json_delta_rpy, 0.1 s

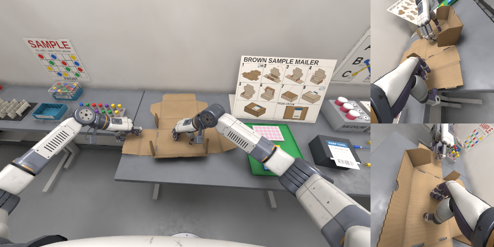R 525 37 18, 1 1 -100, 30 95 1, 53, tips 15 12 124, 21 81 126, 4 80 126, -12 81 121, -28 83 109. L 523 279 17, 5 -11 -99, -40 91 -12, 31, tips 15 -14 108, 16 -78 108, 6 -44 74, -10 -40 66, -22 -39 60. Base. Head 3 50. Camera 123 5 620, 64 4 -77, 6 -100 0

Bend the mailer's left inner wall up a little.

{"right": {"grip": 0.40}, "left": {"position": {"x": 0.3, "y": -3.4, "z": 5.9}, "grip": 0.30, "thumb": {"thumb_x": 0.2, "thumb_y": -1.2, "thumb_z": -0.2}}}
